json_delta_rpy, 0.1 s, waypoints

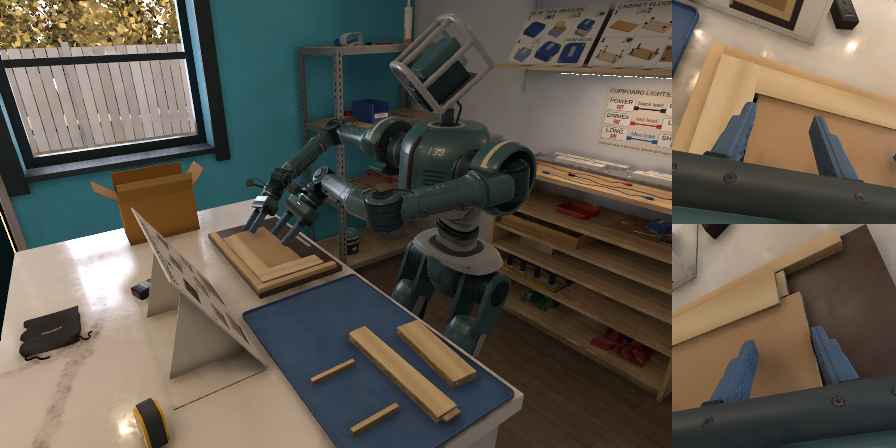R 468 -437 47, 72 19 -67, 0 -96 -27, 54. L 464 -191 112, 71 -9 -70, -1 -99 13, 54. Base. Camera 901 834 626, -48 -78 -40, -85 53 -3

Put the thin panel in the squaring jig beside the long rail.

{"right": {"position": {"x": 0.4, "y": 11.7, "z": 0.1}, "rotation": {"roll": -0.1, "pitch": 0.3, "yaw": -0.2}}, "left": {"position": {"x": -4.8, "y": 14.8, "z": 13.4}, "rotation": {"roll": 7.5, "pitch": 0.1, "yaw": -0.1}}, "base": {"forward": 0.1, "left": 0.0, "turn_left": 0.0}}
